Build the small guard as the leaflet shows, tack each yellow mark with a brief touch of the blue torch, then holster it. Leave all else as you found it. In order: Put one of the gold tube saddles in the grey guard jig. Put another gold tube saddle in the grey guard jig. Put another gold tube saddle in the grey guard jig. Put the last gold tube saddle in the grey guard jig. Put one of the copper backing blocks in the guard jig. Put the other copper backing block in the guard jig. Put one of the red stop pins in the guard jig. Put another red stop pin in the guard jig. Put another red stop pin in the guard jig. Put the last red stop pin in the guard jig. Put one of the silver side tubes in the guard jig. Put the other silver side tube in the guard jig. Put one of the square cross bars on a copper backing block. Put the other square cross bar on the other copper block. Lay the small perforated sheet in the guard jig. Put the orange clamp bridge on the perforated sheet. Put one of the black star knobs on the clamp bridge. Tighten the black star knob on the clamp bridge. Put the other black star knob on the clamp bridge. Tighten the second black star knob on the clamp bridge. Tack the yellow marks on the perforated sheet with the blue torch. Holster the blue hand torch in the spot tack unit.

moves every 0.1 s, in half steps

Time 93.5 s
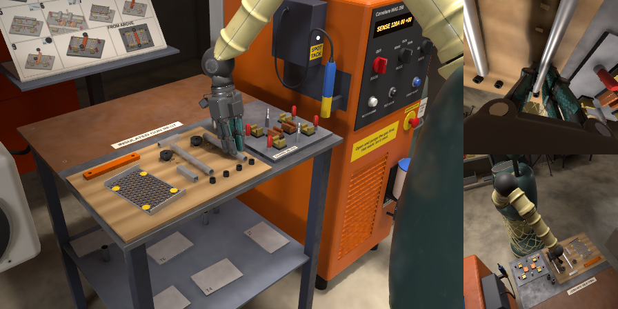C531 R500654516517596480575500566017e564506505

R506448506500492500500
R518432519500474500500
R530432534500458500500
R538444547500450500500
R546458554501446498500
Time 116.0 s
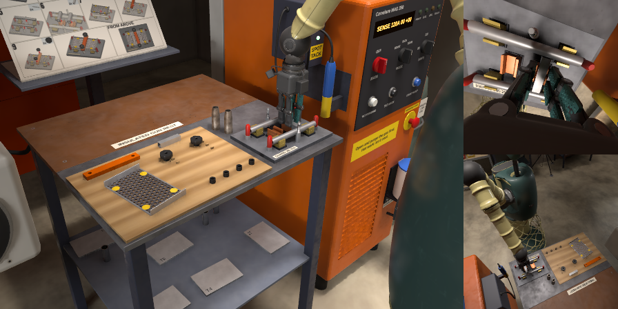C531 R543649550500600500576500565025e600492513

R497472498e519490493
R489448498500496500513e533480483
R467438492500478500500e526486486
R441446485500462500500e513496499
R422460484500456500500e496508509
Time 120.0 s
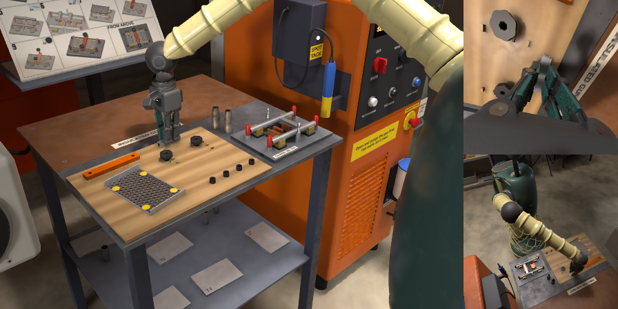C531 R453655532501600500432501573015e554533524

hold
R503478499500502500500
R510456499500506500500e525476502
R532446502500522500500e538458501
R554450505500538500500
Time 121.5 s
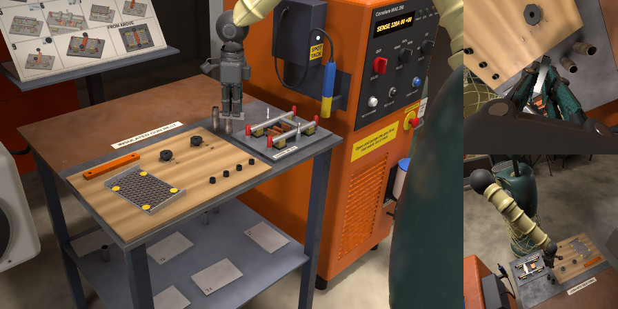C531 R502636537499600500524501597015e588499515

R581500508501544498500
R579502504499544497500
R578506506499546497500
R577510508501546498500
R568514507500544500500
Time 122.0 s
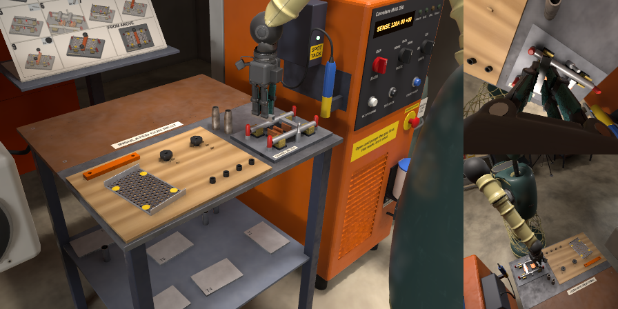C531 R523638539500600500563500578015e596490508

R557518504498540499500
R538522504499528497500
R522522503501516498500
R509514501
R504504498500502500500
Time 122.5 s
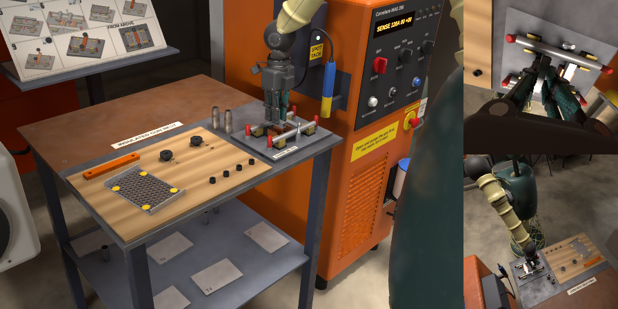C531 R531643540500600500576500565015e595489506

hold
hold
R498508499
R500518500
R500522500
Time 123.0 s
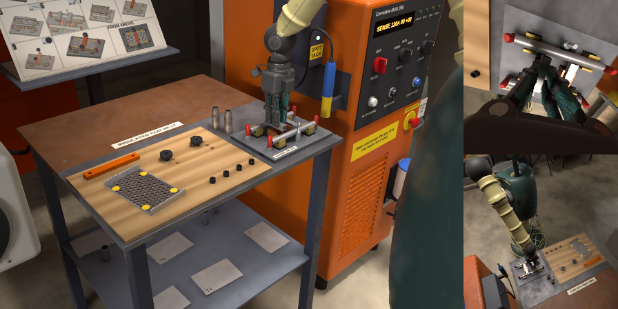C531 R531645540500600500577500564015e594490506

R500520500
R501516498
R499514497
R498510499
R500508500
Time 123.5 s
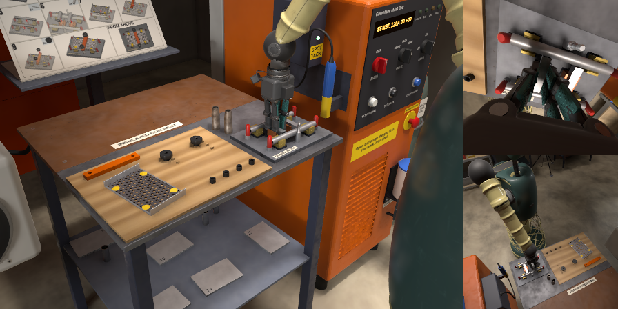C531 R531650540500600500577500564015e591492508

Re503504507
hold
hold
R500500500500500500514
R500498500500500500510
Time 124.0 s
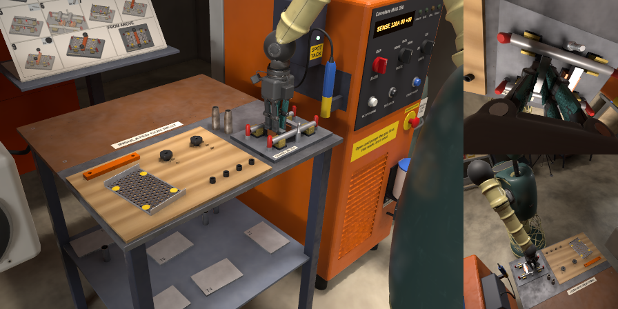C531 R531650540500600500577500564019e591493509

hold
hold
hold
hold
hold
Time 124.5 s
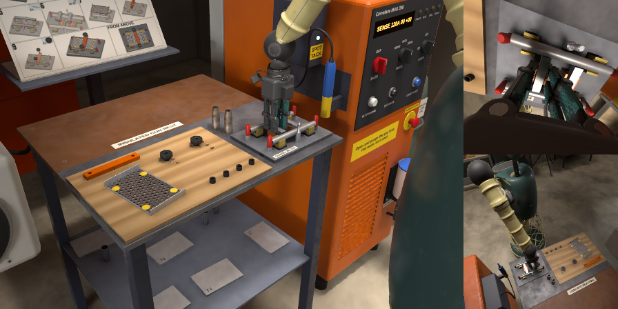C531 R531649540500600500577500564025e591492509

R497476498500498500500
R488454492500494500505
R466452479500480500500
R440464467501464498500
R423478463501458498496
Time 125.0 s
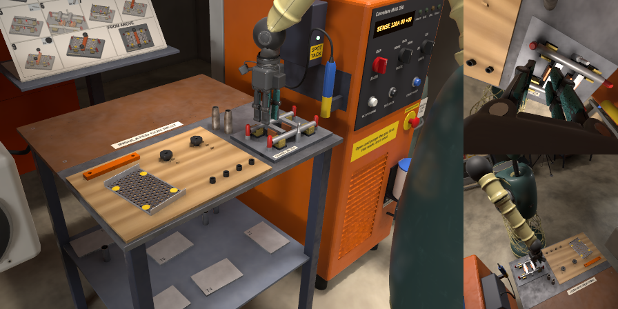C531 R521640535501600500562500578030e593490505

R418486460500458500500
R418490457499460502500e471520512
R416492456499460502500e465522513
R413496457499462502500e458524508
R412498456499462502500e455526506
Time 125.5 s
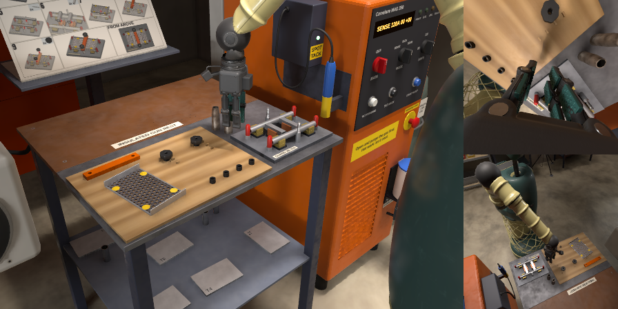C531 R498638523501600500528500596026e583495506

R415500455500462500500e452528507
R415502455500462500500
R415504455499462502500
R415504455499462502500
R415506455501462503500
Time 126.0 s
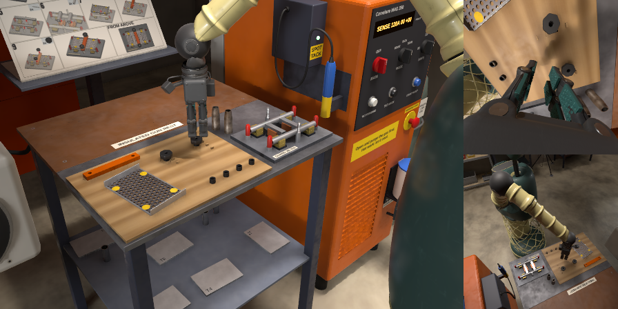C531 R474638511501600500491500600026e568503507

R413508457501462503500
R415508458499464502500
R415510458499462502500
R416512456500462500500e443550496
R416514456502462501500e442554493
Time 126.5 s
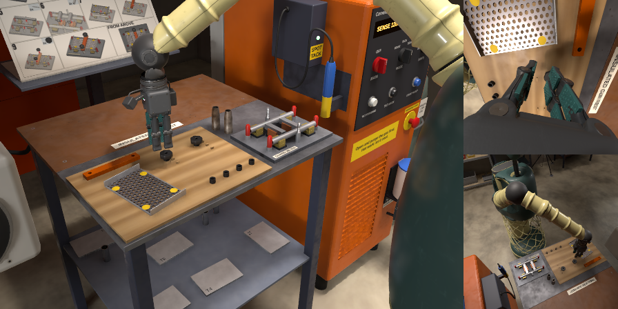C531 R450641499501600500456501590026e552516505

R416518456501460503500
R418520460499460502500
R428522464499462502500
R437526468501464503500
R456526476501474503500
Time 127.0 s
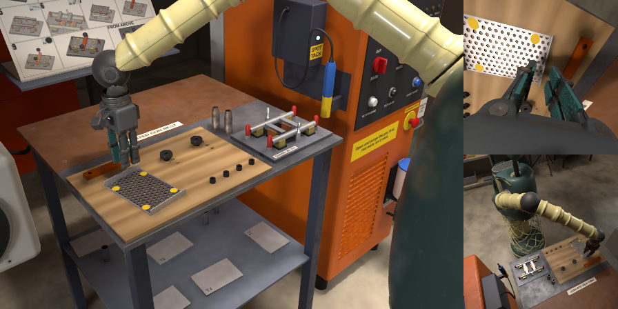C531 R430647489501600500427501568026e536531502

R476522489502486501500
R491514496500492500500
R498504499499498502500
hold
hold
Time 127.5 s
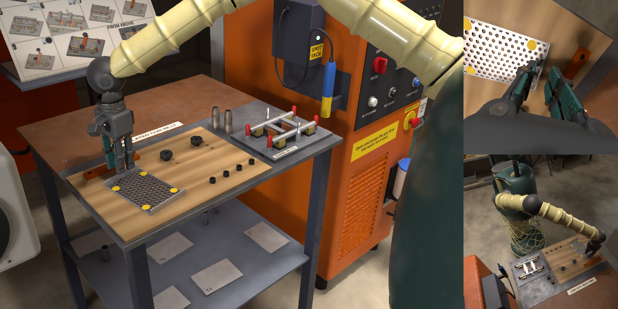C531 R428650488500600500424501565026e533535501

hold
hold
R501510498
R501520498
R501526498
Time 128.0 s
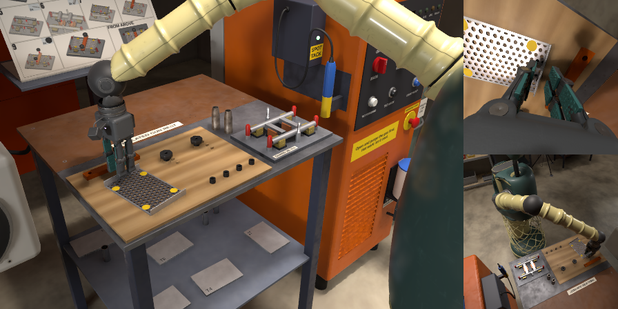C531 R428653487500600500424501565026e533536501

R501524498
R500516500
R500508500500498500488
R500506500
hold
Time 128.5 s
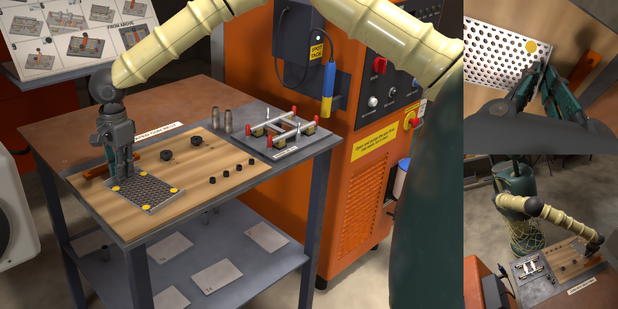C531 R428657487501600499423501564014e532538501

R500502500
R500500500500500500485
hold
hold
hold
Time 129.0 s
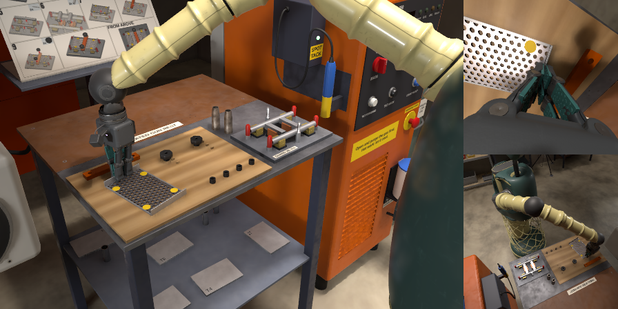C531 R428657487501600499423501564002e531538501

hold
hold
R504480498508500510500
R507458493517500521500e526428472
R513432484526500529500e537396441
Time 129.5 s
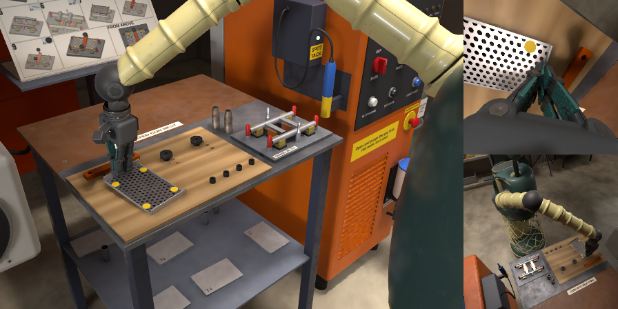C531 R429651487490599508424487564002e534531498

R518422481532500535500e543380413
R523420477533500537500e543380385
R527422474530500534500e542388357
R532416485521504523500e548410388
R536406504511512509500e557434451
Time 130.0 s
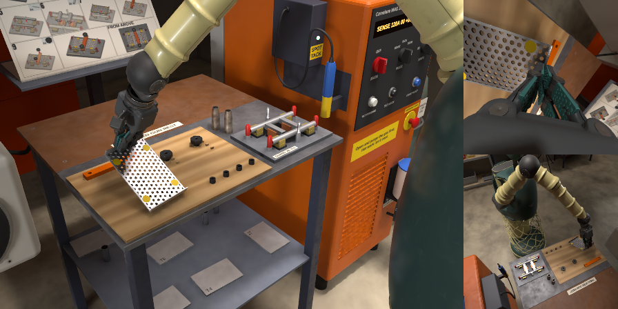C531 R436629482463586533436450558003e546501467

R550416529502526501500e557450490
R569444548498536499500e552458494
R581462552499540497500e545464489
R585472552499540497500
R589478554499540497500
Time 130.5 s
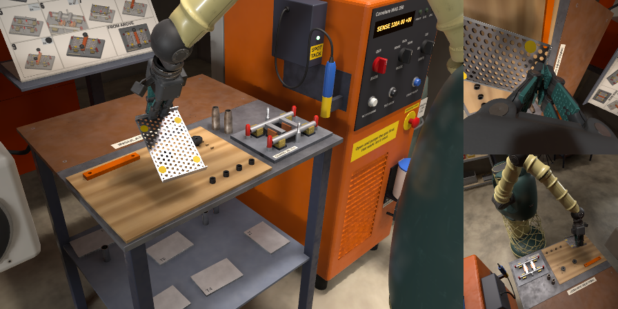C531 R457616496475586544459449576003e560488462

R590482560499538497500
R592484561499538497500e537478503
R591486558498538499500
R594490558497538498500
R594492558498538496500
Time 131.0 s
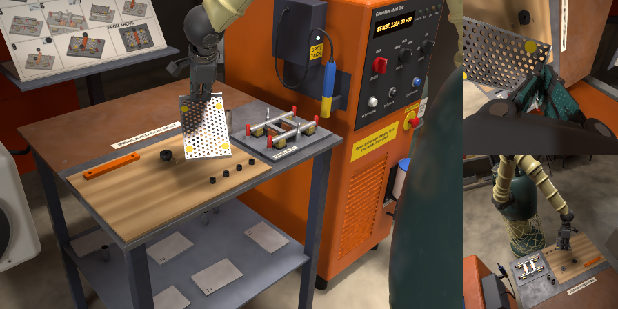C531 R482613512492586550488449585003e571482459

R592492557499538497500
R591492558498538499500e528490512
R592496557498538499500e529492522
R593496559498538499500
R594498558497538498500e518494509
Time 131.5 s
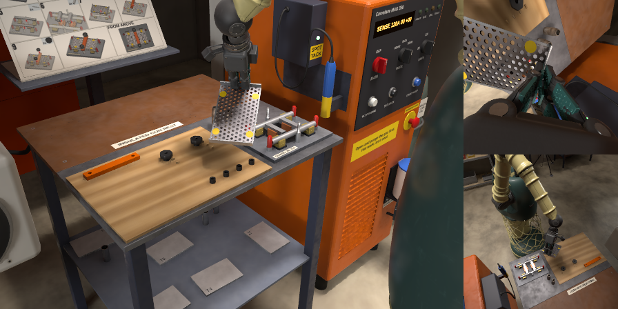C531 R508612529510586550519449584003e578478461

R590498555497538498500e509496504
R590500555499538497500e508498513
R590502555499538497500
R589506557498538499500
R589506554498540499500
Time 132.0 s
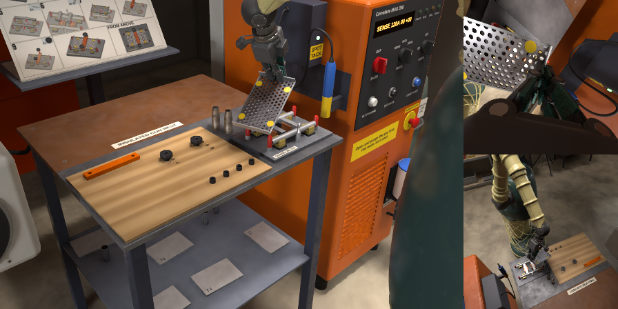C531 R533613545527586543547449572003e581478464

R584510551498540499500
R575514545498538499500e504510541
R558516536498530499500
R538516523498522499500
R518510509500512500500
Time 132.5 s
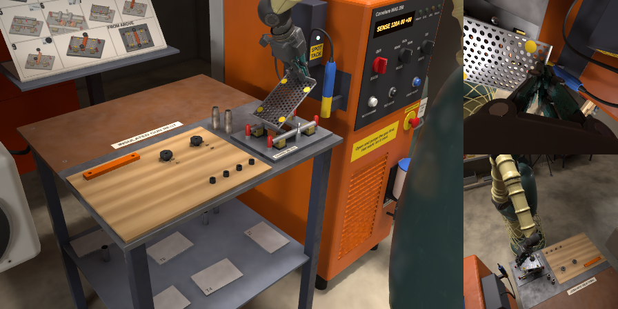C531 R549617555539586533565449556003e581480472

hold
hold
hold
R500524500496500502500
R502552501494500506500
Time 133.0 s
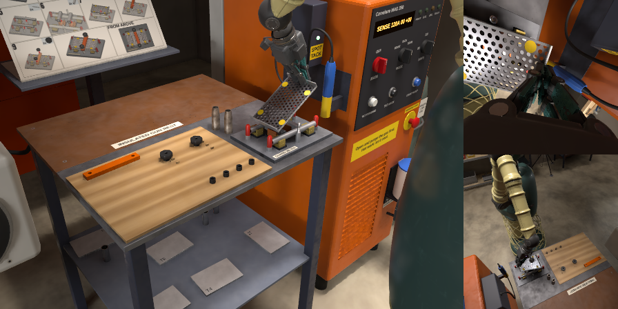C531 R549621555538587532566450556003e579481474

R509564508487500516500
R516560513479500524500e568508600
R520556513475500531500e602510621
R517558511473500533500e608520620
R510550507478500526500e594526601
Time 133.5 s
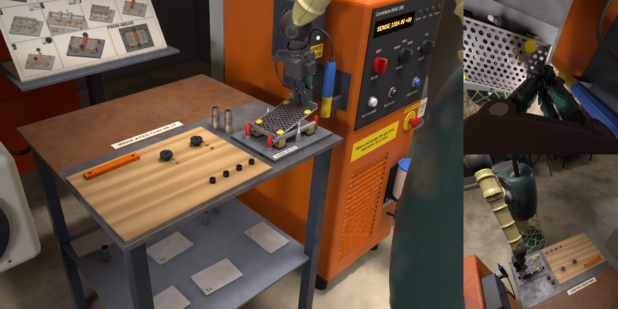C531 R553638558516598513575480563002e596485499

R505534503485500519500e569524573
R503516499492500509500e539514538
Re513506513
hold
hold
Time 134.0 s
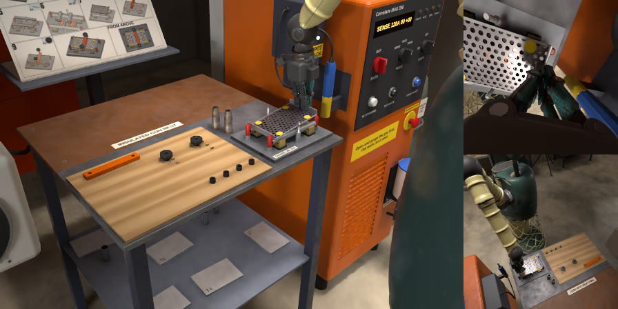C531 R553642559510599508576487564002e605489509

R500506500497500505500
R502514501493500507500
R502516501492500509500
R500514500494500508500
R501512498494500508500
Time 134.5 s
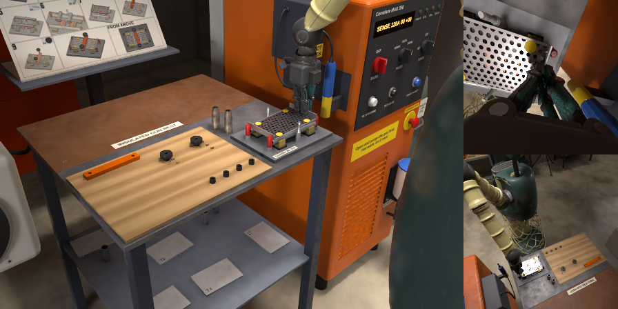C531 R554646559503600502577496564002e612492516

R501510498494500506500
R500510500497500505500
R500508500498500503500
hold
hold
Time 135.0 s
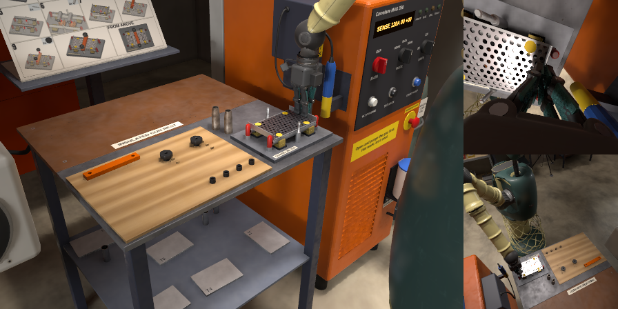C531 R554648559500600500577501564002e616494520

R501498498
R501496498500500500514
R500496500500500500506
R498494499
hold
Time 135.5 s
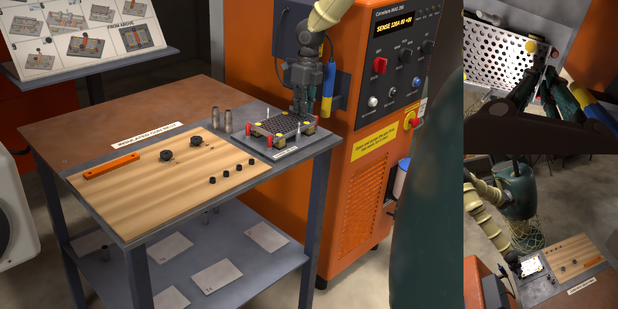C531 R554647559499600500577501564012e616494520

hold
hold
hold
hold
R497476498
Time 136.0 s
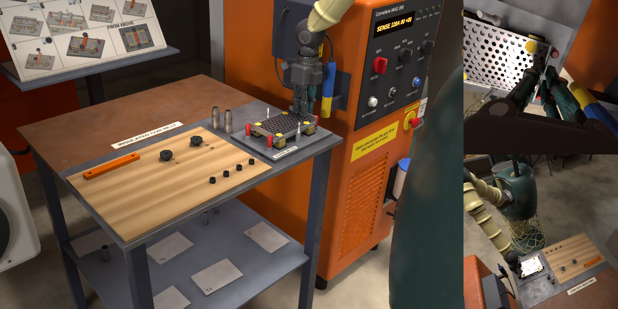C531 R554646559500600500577501564012e616494520

R489452495500496500534
R462450482500482500500e515490488
R433462467500470500500e494500498
R415476462500466500500
R408482461500466500500
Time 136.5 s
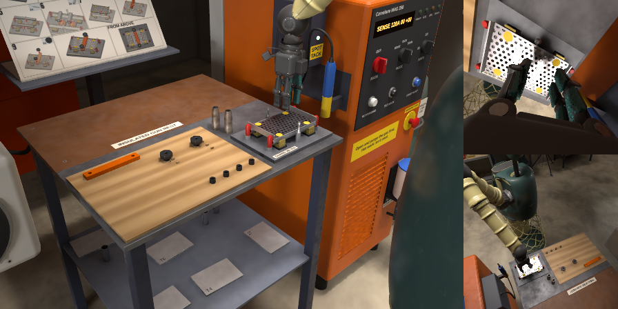C531 R538636552500600500560500580046e616492517

R408488458500468500500
R408492458500468500500
R405496458499470502500e450520510
R405498458499470502500e449524512
R405500458499470502500
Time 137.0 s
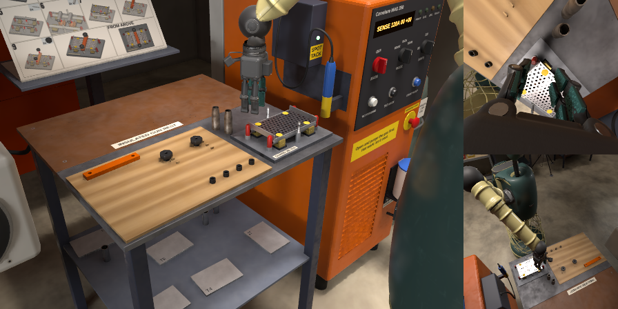C531 R512634541501600499534500594046e601496518

R405500458499470502500
R403502457499470502500
R406504457500470500500
R406504457502470501500
R405506458501472503500e438534499
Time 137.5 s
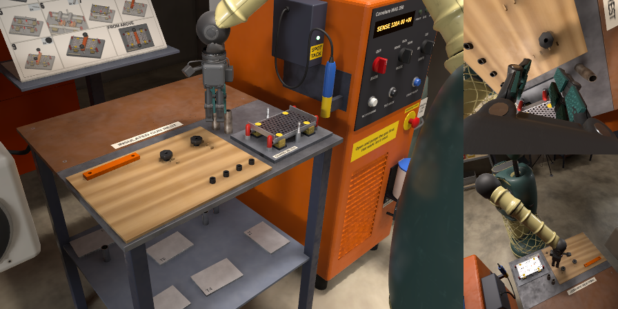C531 R485635529501600500506500600046e581503516

R405506458499472502500e438538502
R407508460499470502500e433538496
R405510458501470503500e432540491
R405510456501470503500e433544489
R405512458499470502500e431546488
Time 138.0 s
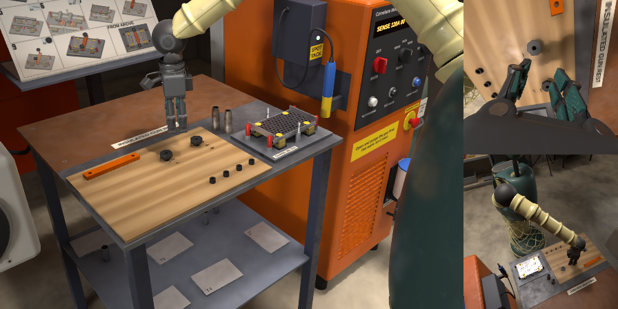C531 R459638517501600499477501597046e562514514

R408514461500470500500e431548485
R408516461502470501500
R408518458501470503500
R408520458501470503500
R410522462501468503500
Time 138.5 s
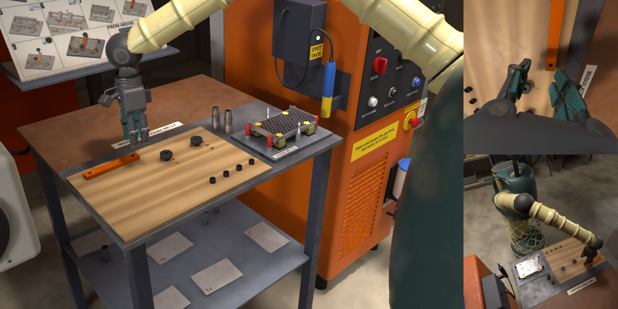C531 R433643505501600500449501586046e542529508

R418526465501468503500
R431530471500472500500
R451530480502480501500
R473526489501488503500
R489514495501494503500
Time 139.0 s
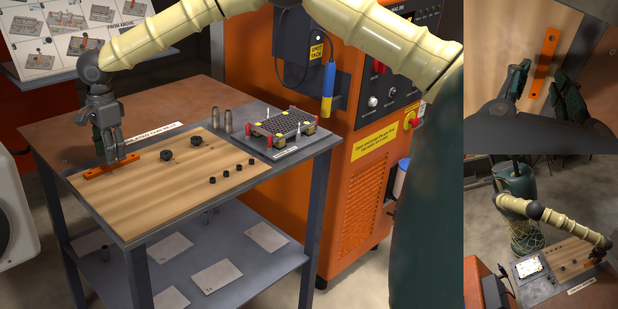C531 R419650499501600500433501574046e529544502

hold
hold
hold
R500508500
R500518500e499516509
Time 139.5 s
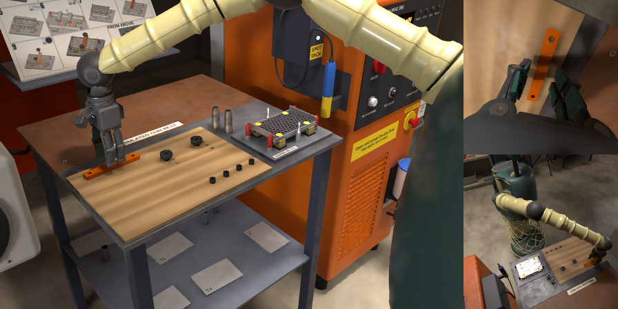C531 R419652499500600500433500574046e529544502

R500524500e497516508
R502524501500500500490
R501518498
R501512498
R500506500
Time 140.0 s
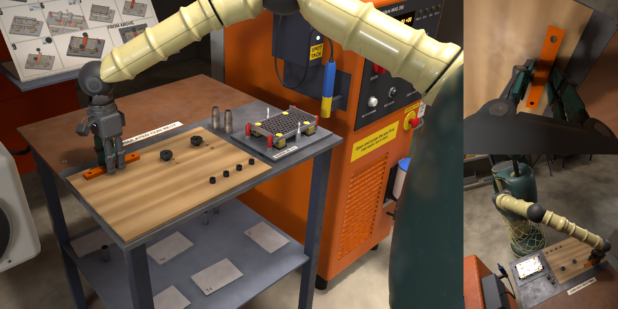C531 R419657499501600500433500574036e528548503

hold
R500498500500500500464
hold
hold
hold
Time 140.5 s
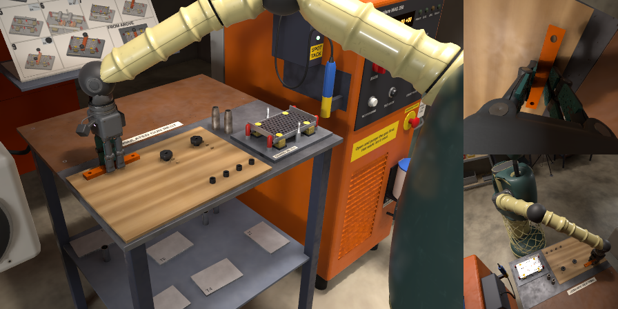C531 R419657499501600500433501574023e528548503

hold
hold
R504474501
R514450504500506500500
R539434514500520500500
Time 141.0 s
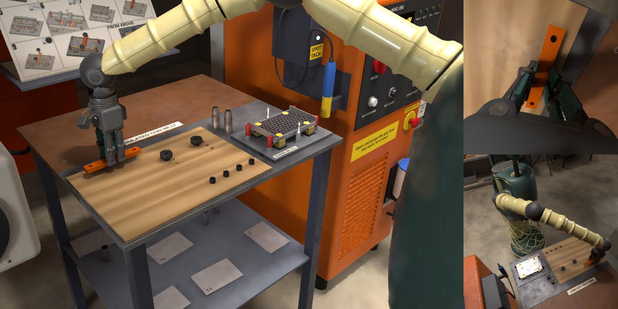C531 R421650500500600500436500577023e530544503

R565434524500532500500
R581446530500536500500
R590458534498536499500e572430529
R594468536498536499500e574438530
R597472535498536499500
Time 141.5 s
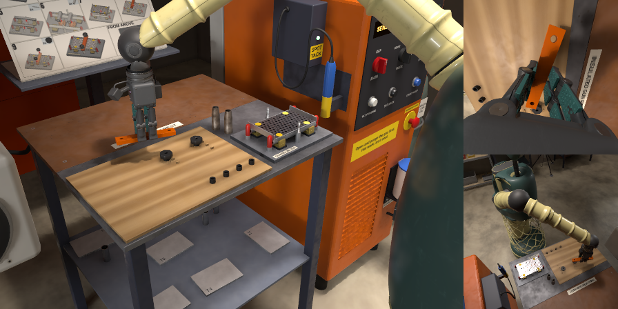C531 R445639509499600500465500594023e548523510

R598476537499536497500
R598478537499536497500
R598482537499536497500
R598484537501534498500
R598486537500534500500e571456509
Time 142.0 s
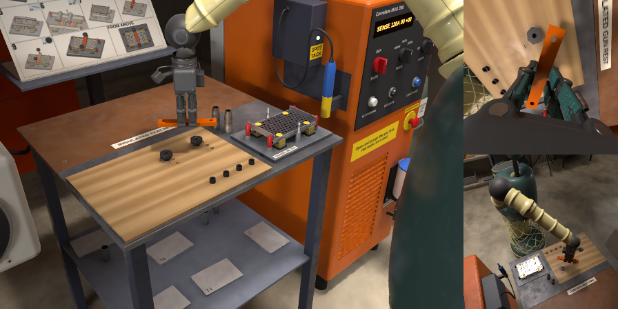C531 R472634520500600500499500600023e568508512

R600486538500536500500e573460510
R599490539499536497500
R600492538499534497500
R598494537499534497500
R598494537501536498500
